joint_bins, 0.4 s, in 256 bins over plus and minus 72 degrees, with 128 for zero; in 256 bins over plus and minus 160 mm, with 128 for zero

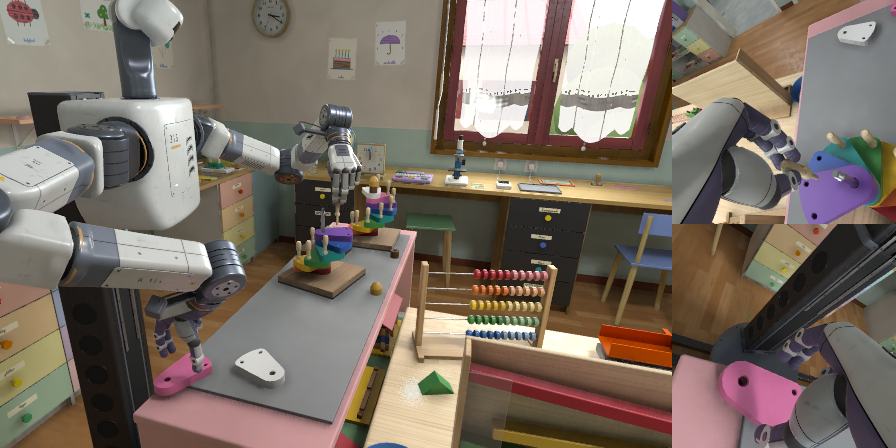R joints 82 86 -114 130 106 -77 -111, 220 -315 853, 0 0 -100, -84 54 0, 67, tips 15 6 124, 24 88 126, 7 88 126, -10 40 66, -21 39 59. L joints 58 37 -40 111 85 -88 -14, 485 96 1044, 0 -2 -100, -25 97 -2, 5, tips 15 -36 124, 24 -56 125, 6 -56 125, -10 -41 58, -21 -40 53. Torso joints 695. Base. Camera 513 -939 1322, -3 95 -32, 100 3 1

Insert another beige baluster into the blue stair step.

128 128 128 128 128 128 128 179 128 128 128 128 128 128 128 128 128 128 128 128 128 128 128 125 121 122 125 120 134 128 0 128 128 128 128 128 128 128 128 128 128 128 128 128 128 127 128 128 128 128
